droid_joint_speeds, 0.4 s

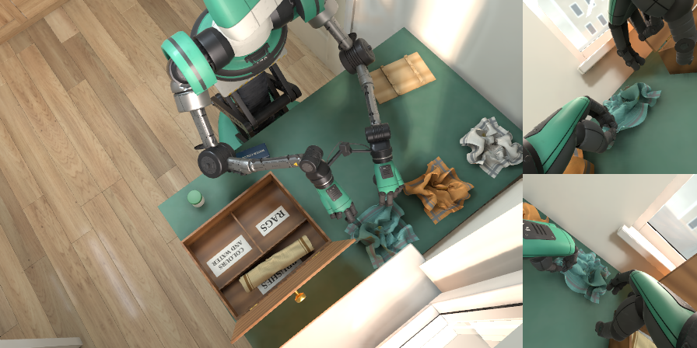R joints 60 19 -41 93 19 -85 40, 637 -83 904, 10 0 -100, 100 0 10, 60, tips 15 10 124, 24 84 126, 6 84 125, -10 40 66, -22 39 60. L joints 51 17 -37 82 27 -50 11, 685 47 844, 32 -14 -94, -85 39 -35, 0, tips 16 -44 121, 23 -54 124, 5 -54 124, -10 -43 56, -22 -42 51. Torso joints 204. Base. Camera 867 -359 2203, -34 11 -93, 58 80 -12

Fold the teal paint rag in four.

[0.00, 0.00, 0.00, 0.00, 0.00, 0.00, 0.00, 0.38, 0.000, 0.000, 0.000, 0.000, 0.000, 0.000, 0.000, 0.000, 0.000, 0.000, 0.000, 0.000, 0.000, 0.000, 0.000, 0.01, 0.03, 0.02, 0.06, 0.03, -0.07, 0.00, 1.00, 0.000, 0.000, 0.000, 0.000, 0.000, 0.000, 0.000, 0.000, 0.000, 0.000, 0.000, 0.000, 0.000, 0.000, 0.000, 0.000, 0.000, 0.000, 0.000]
